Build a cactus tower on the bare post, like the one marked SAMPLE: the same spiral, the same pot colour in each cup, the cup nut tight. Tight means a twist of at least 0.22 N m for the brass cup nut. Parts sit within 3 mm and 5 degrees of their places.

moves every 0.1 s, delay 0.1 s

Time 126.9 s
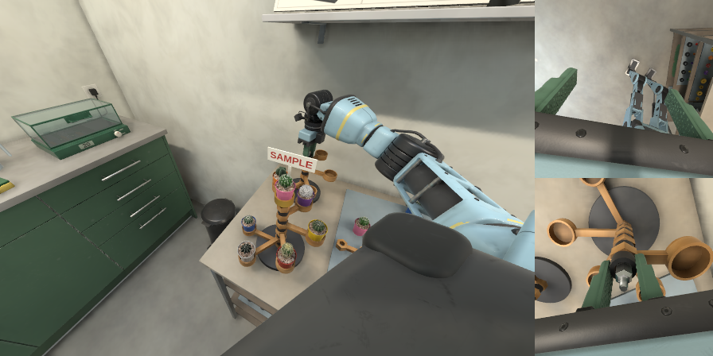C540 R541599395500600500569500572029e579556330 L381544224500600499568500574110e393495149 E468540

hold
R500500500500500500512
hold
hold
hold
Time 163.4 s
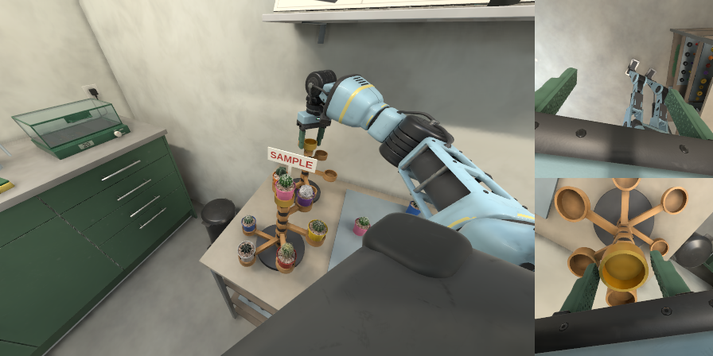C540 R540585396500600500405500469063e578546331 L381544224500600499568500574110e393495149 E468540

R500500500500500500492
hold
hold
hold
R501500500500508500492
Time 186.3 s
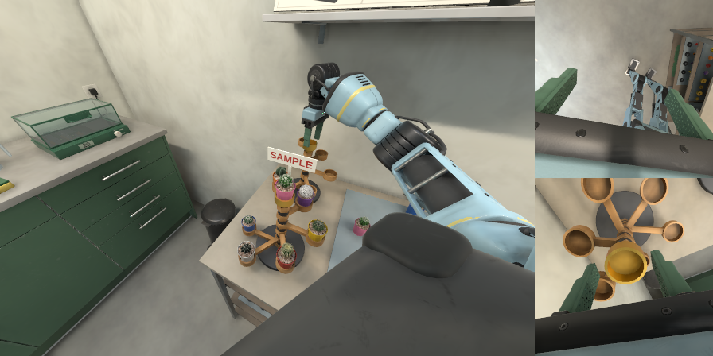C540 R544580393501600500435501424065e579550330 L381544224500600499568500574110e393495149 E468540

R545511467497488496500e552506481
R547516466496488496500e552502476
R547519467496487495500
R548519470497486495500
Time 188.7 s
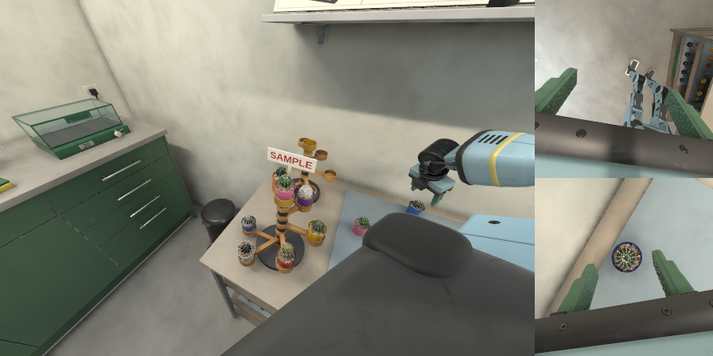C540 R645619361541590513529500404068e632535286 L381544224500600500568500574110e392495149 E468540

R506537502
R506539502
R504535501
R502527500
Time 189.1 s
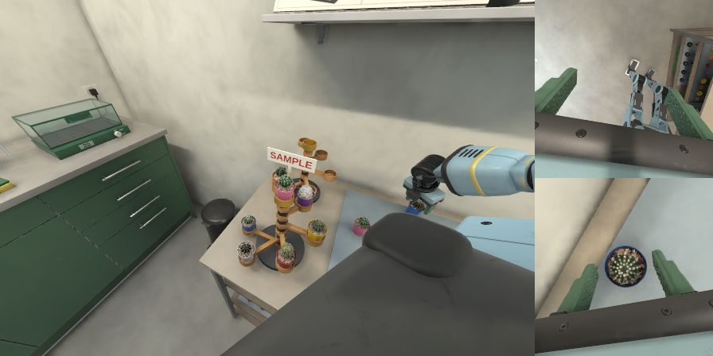C540 R648633362541591512529500404068e630540290 L381544224500600499568500574110e392495149 E468540

R500514499
R500504499
R500500500
R500500500500500500470
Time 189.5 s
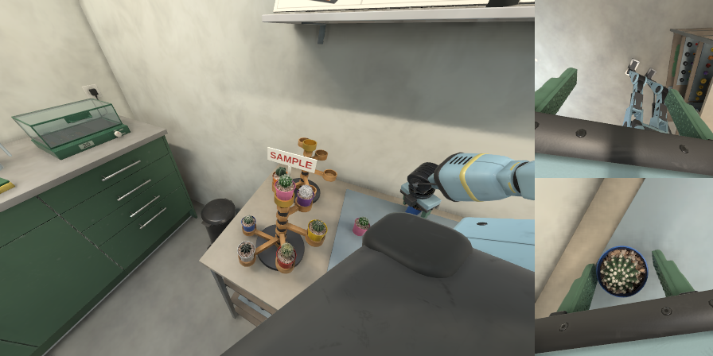C540 R648638362541590513529500404068e628543293 L381544224500600500568500574110e392495149 E468540

hold
hold
hold
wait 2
R498486500500499500500
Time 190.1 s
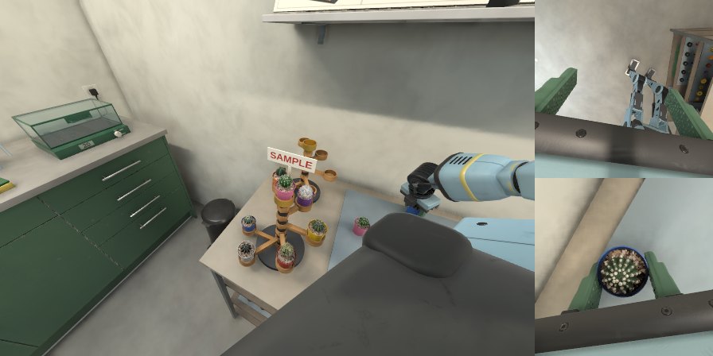C540 R648638362541590513529500404051e628543293 L381544224500600499568500574110e392495149 E468540

R495470499500498500500
R487456495500495500500e510481479
R476450491500491500500
R470447489500489500500
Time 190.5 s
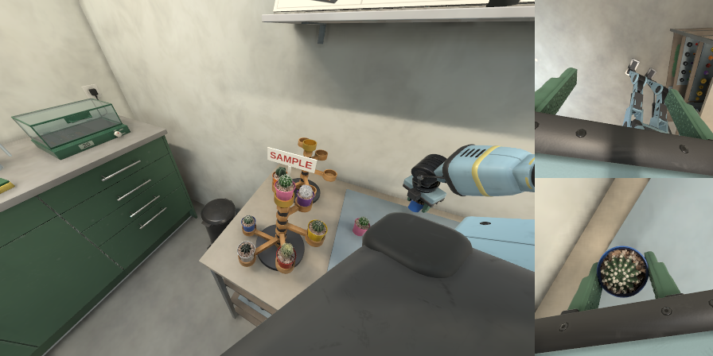C540 R645627361540590514533500405051e631537288 L381544224500600499568500574110e392495149 E468540

R467447489499488500500
R466447489499488500500
R467448489500488500500e504485478
R467447489500487501500e504490479
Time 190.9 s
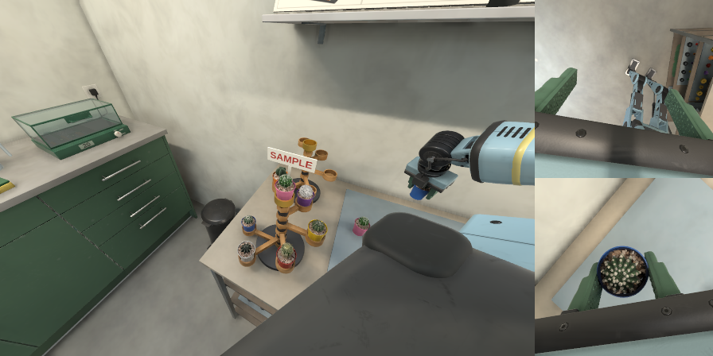C540 R630602355537590522550500413051e635526274 L381544224500600499568500574110e392495149 E468540

R466447489499487501500
R463449490499487500500
R459453493500486500500
R453459498500484500500
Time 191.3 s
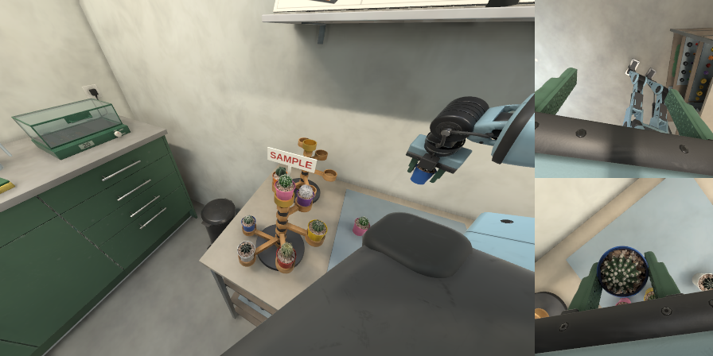C540 R617582351533590527564500423051e635524270 L381544224500600499568500574110e392495149 E468540

R447466503499481500500
R441478509499480500500e493518536
R437489514500479501500e489526545
R436496517500479501500e482533552
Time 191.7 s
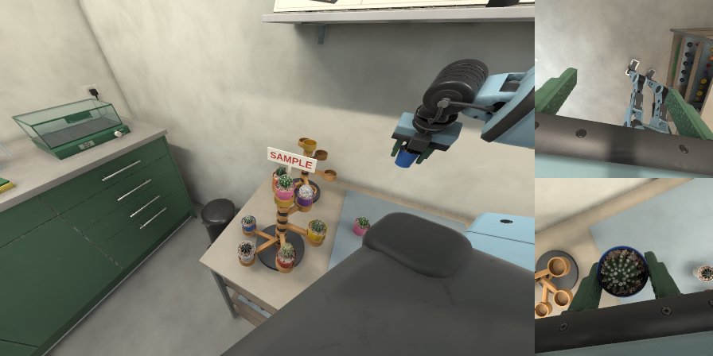C540 R591567353523591535584499446051e632530283 L381544224500600499568500574110e392495149 E468540

R437499518500479500500
R437501518500480500500
R437500518501480500500
R438505520501481500500e455537546
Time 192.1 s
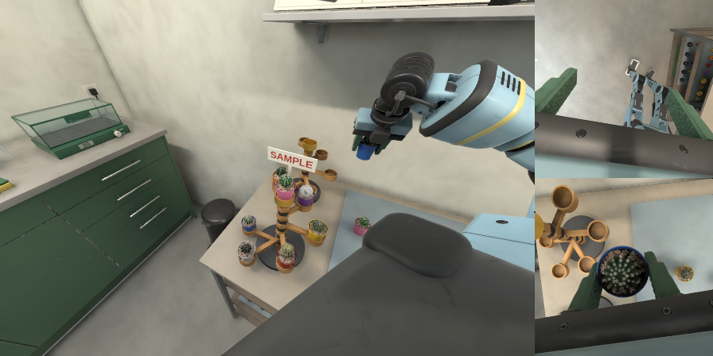C540 R568567359513591540595500470051e623543301 L381544224500600499568500574110e393495148 E468540

R440511522501482500500e458522536
R446521524500485500500e463516527
R453532526500489501500e467518520
R462541528501494501500e472520514
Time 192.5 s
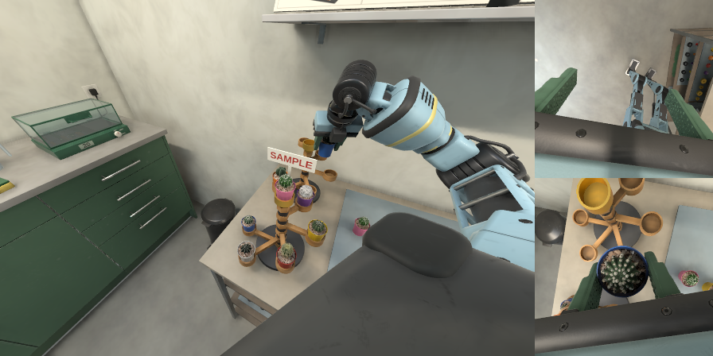C540 R542572369502591542600499496051e604555318 L381544224500600499568500574110e393495149 E468540

R470547529501497500500e476520510
R474550530
R477551530
R478553529
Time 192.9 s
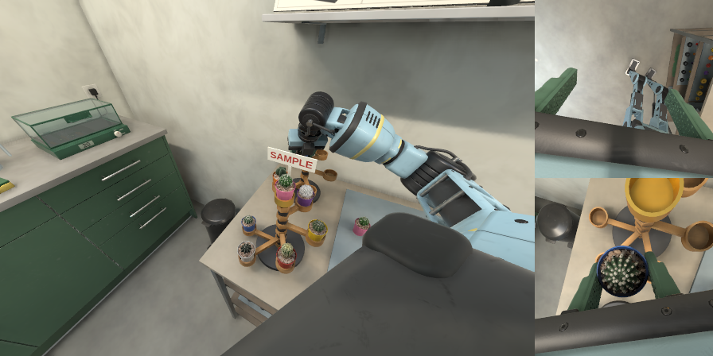C540 R526593383500591542600499502051e589566324 L381544224500600499568500574110e393495149 E468540

R478552529
R479551529
R480548528
R484539522
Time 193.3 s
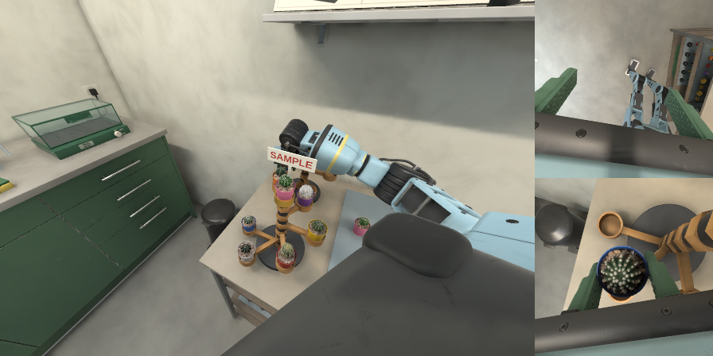C540 R517615395500591542600499502051e576575326 L381544224500600499568500574110e393495149 E468540

R489528516
R496515509
R500506504
R502501501
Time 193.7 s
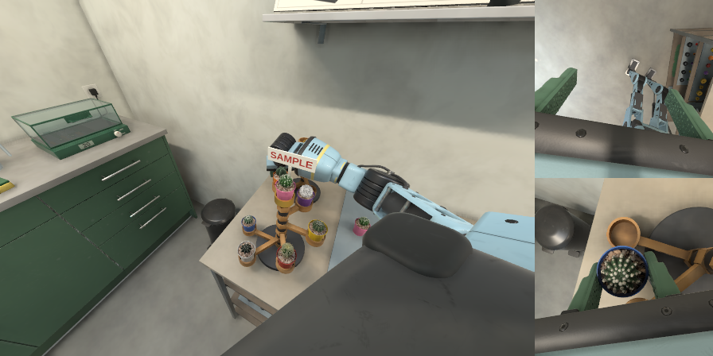C540 R512625401500591542600499502051e570577326 L381544224500600499568500574110e393495149 E468540

hold
hold
hold
R501500512497500501500
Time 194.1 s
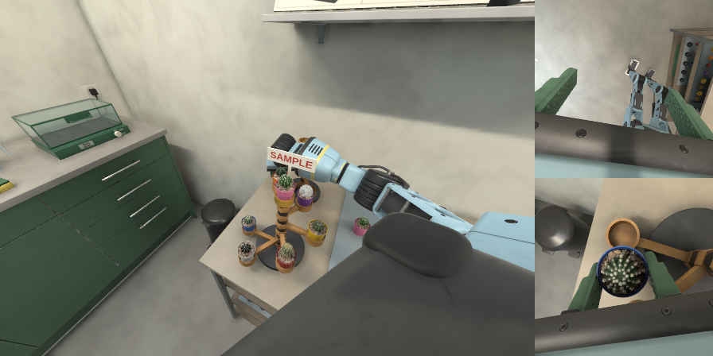C540 R513625401500591542600500502051e570577326 L381544224500600499568500574110e393495149 E468540

R501500524495500501500
R500499526495500500500
R500500521496500499500
R500502513497500500500
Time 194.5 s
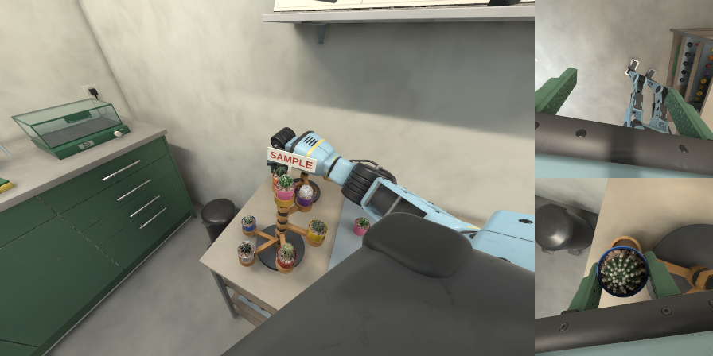C540 R513625409499593536600500502051e562574328 L381544224500600499568500574110e393495148 E468540

R500505506
R501507502
R500507500
R500508500
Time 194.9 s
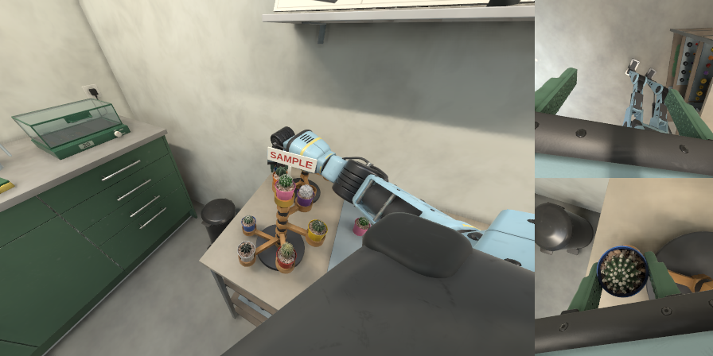C540 R513628412499594534600500502051e556572329 L381544224500600499568500574110e392495149 E468540

R500508500
R500509500
R500509500
R500509499
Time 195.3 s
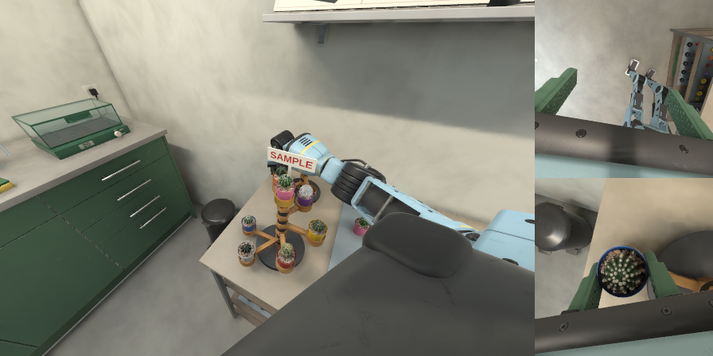C540 R513631412499594534600500502051e555573328 L381544224500600499568500574110e393495149 E468540

R500507499
R500504500
hold
hold
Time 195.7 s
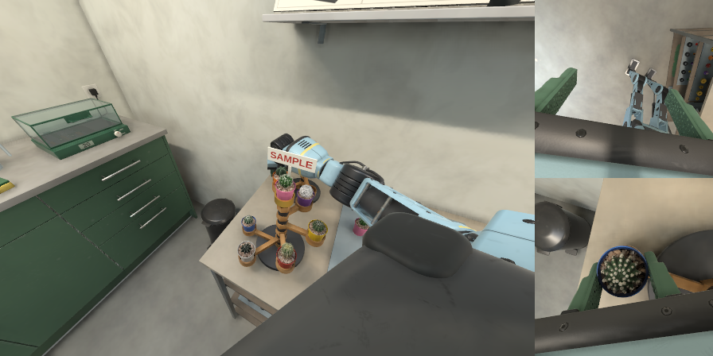C540 R513634412499594535600500502051e554575328 L381544224500600499568500574110e393495149 E468540

hold
R500500501505500500500
R500502501508500500500
R500505500506500500500
R500505501
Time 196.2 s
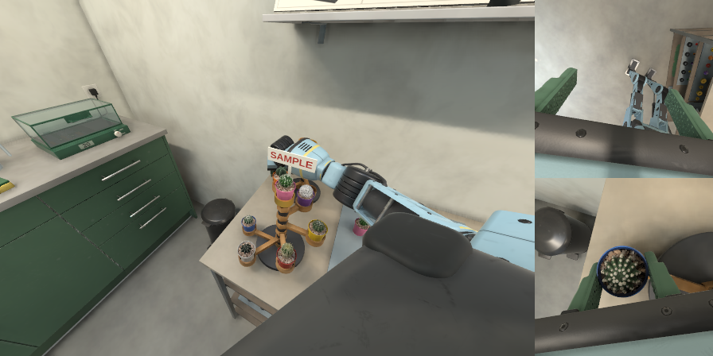C540 R513635412499591541600500502051e558577327 L381544224500600499568500574110e392495149 E468540

R500504500
hold
hold
hold
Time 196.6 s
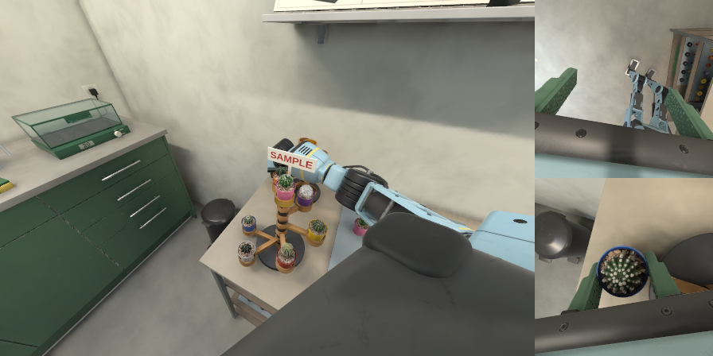C540 R513636412499591542600500502051e558577327 L381544224500600499568500574110e392495149 E468540

R500501500500500500513
hold
hold
hold
R500493498
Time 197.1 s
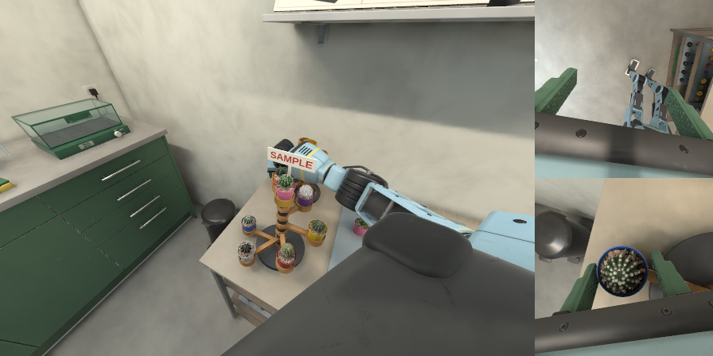C540 R513636412499591542600500502064e558577327 L381544224500600499568500574110e393495149 E468540

R500481494
R501470491
R501464488
R504466479
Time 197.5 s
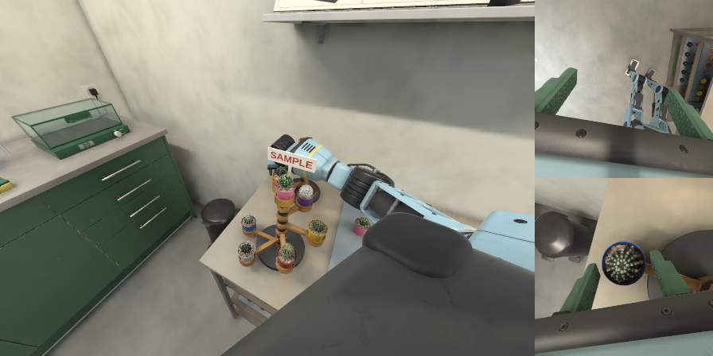C540 R513627409499591542600500502064e564575327 L381544224500600499568500574110e392495149 E468540

R509471466
R515478455499501500500
R520482449498502500500
R527486450495504500503
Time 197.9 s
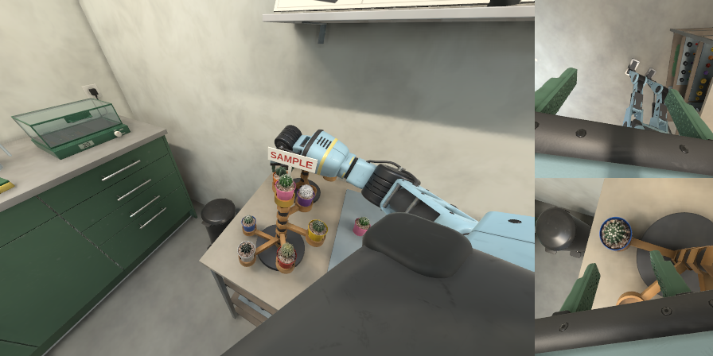C540 R518615394499591542600500501064e582573324 L381544224500600499568500574110e392495149 E468540

R536486454492509500500
R546487464488515501500
R553488478483520502500
R557489490480524504500
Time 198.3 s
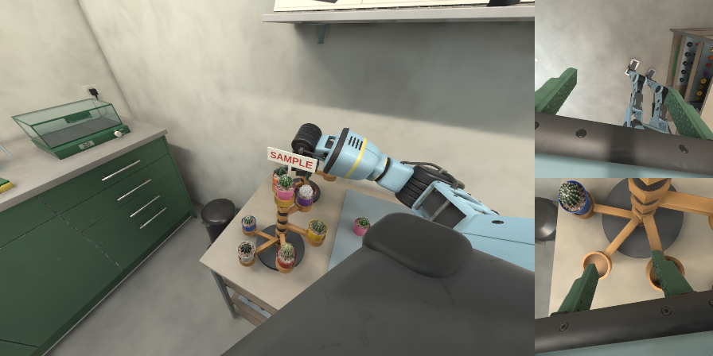C540 R534609377504595531599501485067e597568319 L381544224500600500568500574110e393495149 E468540

R558489497479526506500
R557489501480527508500
R554489502481526510500
R546490501485522510500
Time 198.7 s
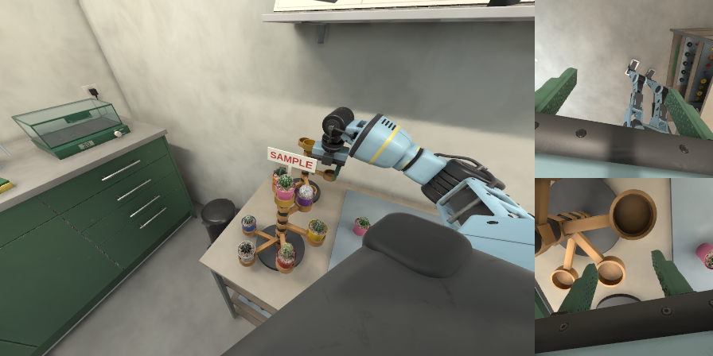C540 R555605375502600504588501453067e604564316 L381544224500600500568500574110e392495149 E468540

R535492501489517508500
R522495501493511505500
hold
hold
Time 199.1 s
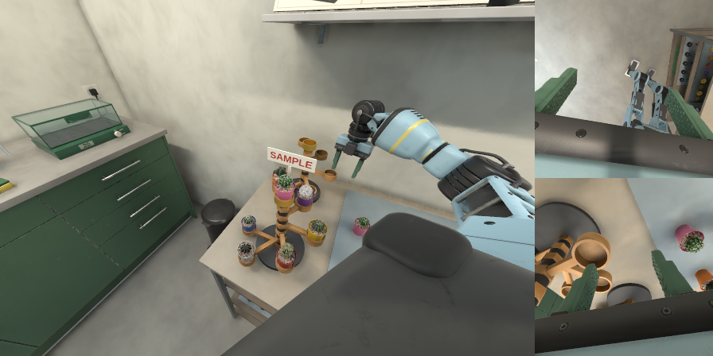C540 R571601376487598487572500431067e609560313 L381544224500600500568500574110e392495149 E468540

hold
hold
B502502497
B506506488
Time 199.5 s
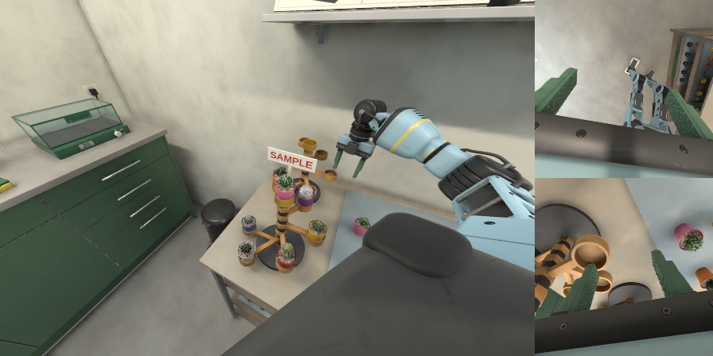C540 R571601376488598487572500431067e609560313 L381544224500600499568500574110e393495149 E468540

B512512474
B519518461
B525524449
B530528441
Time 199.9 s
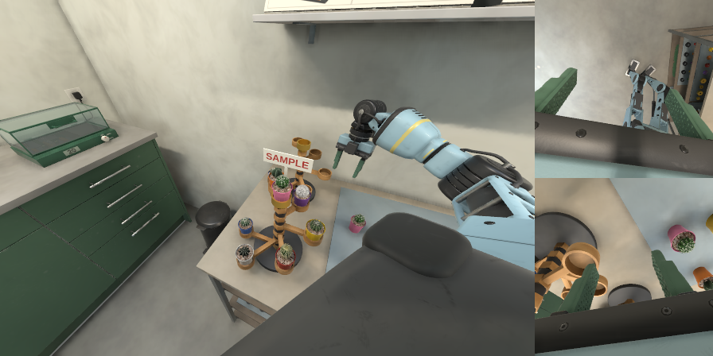C540 R571601376488598488573500431067e608560314 L381544224500600500568500574110e392495149 E468540

B533531435
B535532431
B536532430
B535531432
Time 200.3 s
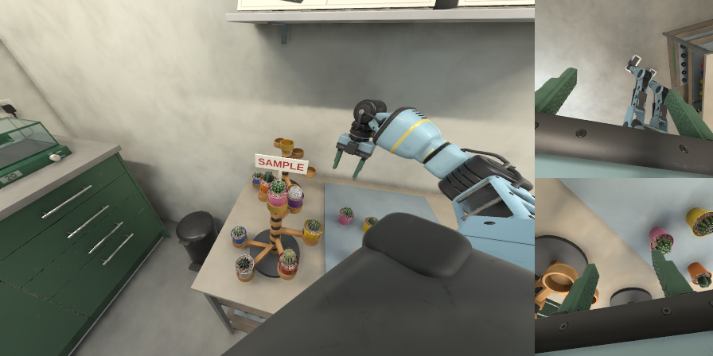C540 R571601376488599488573500431067e609560312 L381544224500600499568500574110e389495153 E468540

B532530436
B528526443
B523522453
R502500500 B516516466
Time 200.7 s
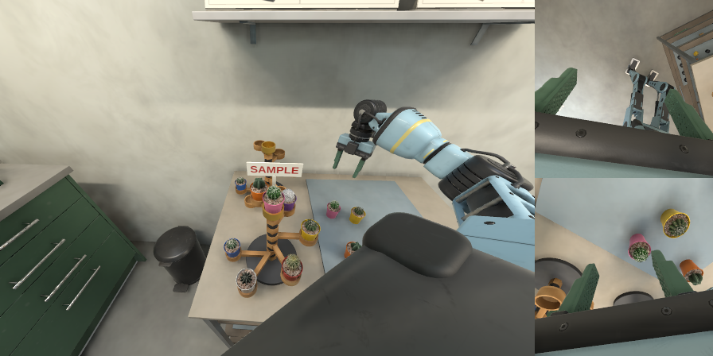C540 R572601376488599488573500431067e610560312 L381544224500600499568500574110e391495151 E468540

B510510479
hold
hold
R504501499500501501500 B500500500
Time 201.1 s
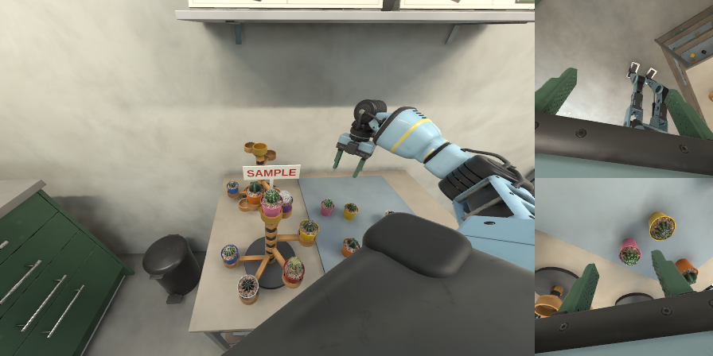C540 R572601376488598488573500431067e609560313 L381544224500600499568500574110e393495148 E468540

R513504493497505503500
R523508486494510505500
R537514479492514509500
R547517475491518512500
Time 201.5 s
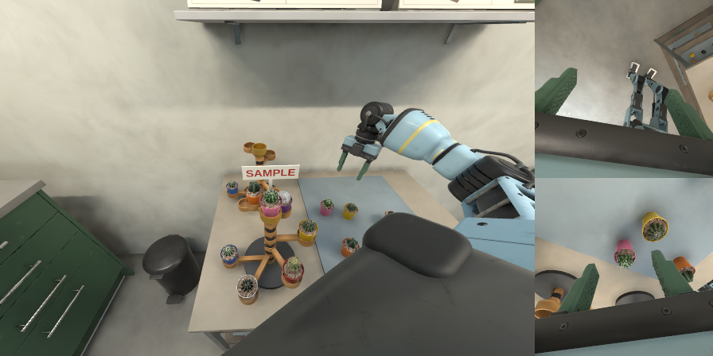C540 R577603373483597485567500426067e614558310 L381544224500600499568500574110e393495148 E468540

R551517474491520514500
R550516474491521515500
R551516475492521515500
R551515477494521515500
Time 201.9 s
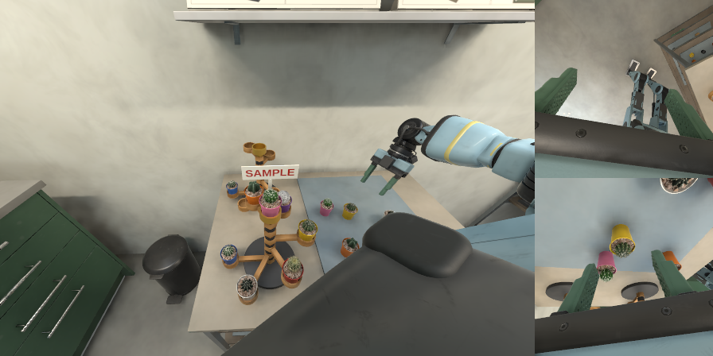C540 R597610362460589480544500410067e624542299 L381544224500600500568500574110e392495149 E468540

R551515479496521516500
R548515481497520515500
R538512484498516512500
R527509489499511509500
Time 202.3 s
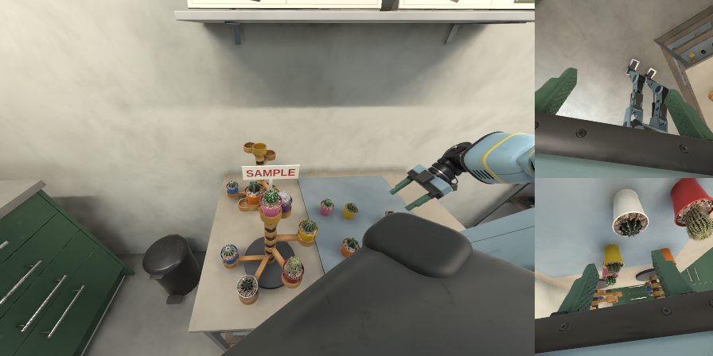C540 R621618352434575492512500401067e626540295 L381544224500600500568500574110e392495149 E468540

R514504495500506505500
R504502498
hold
hold
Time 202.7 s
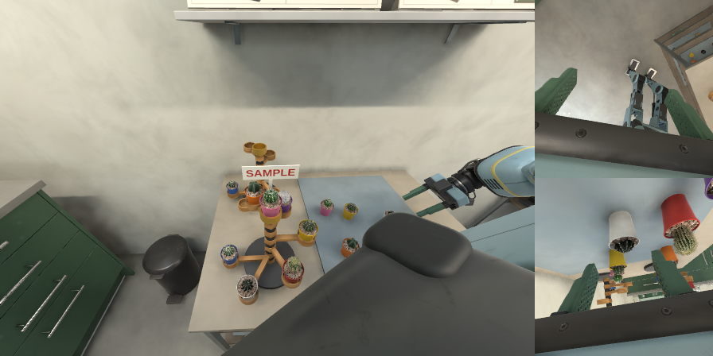C540 R626619350429571498504501400067e627543296 L381544224500600500568500574110e392495149 E468540

hold
R489508499499500500500
R478516499
R470524498
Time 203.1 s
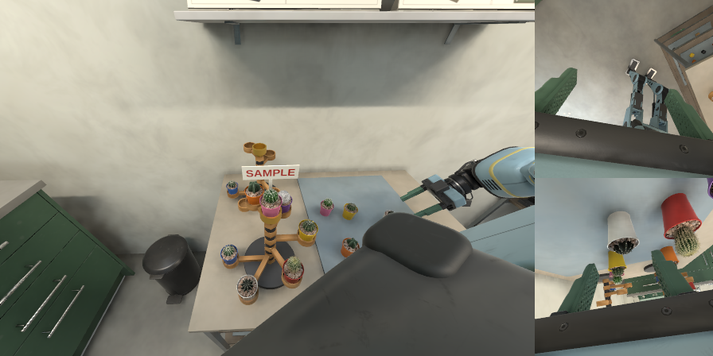C540 R622622349429571497504500400067e627542296 L381544224500600499568500574110e392495149 E468540

R471527498
R479527499
R490524500
R496515500
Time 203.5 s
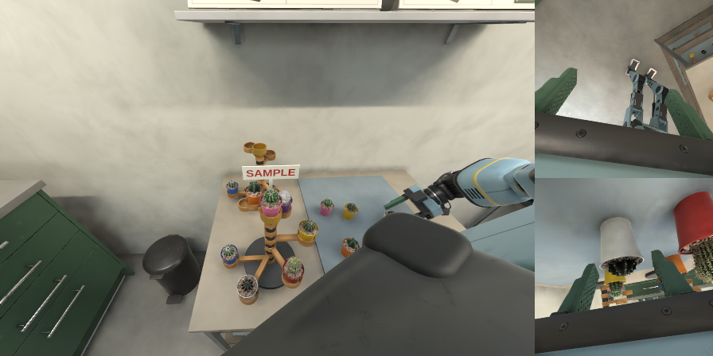C540 R613632349429571497504500400067e626545296 L381544224500600499568500574110e393495149 E468540

hold
hold
R500500500500500500471
hold
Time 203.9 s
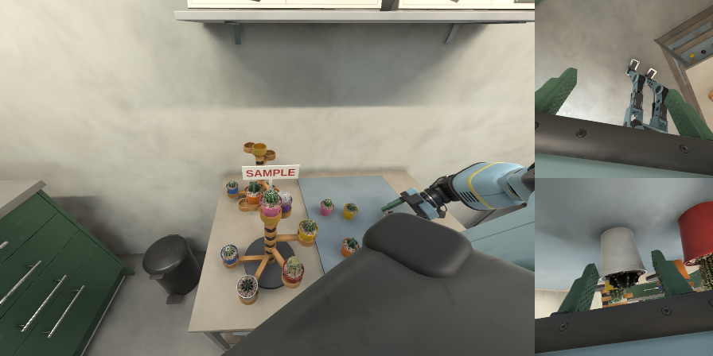C540 R613635349429571497504500400060e626547297 L381544224500600499568500574110e393495149 E468540

R500500500
hold
hold
hold
R499487500
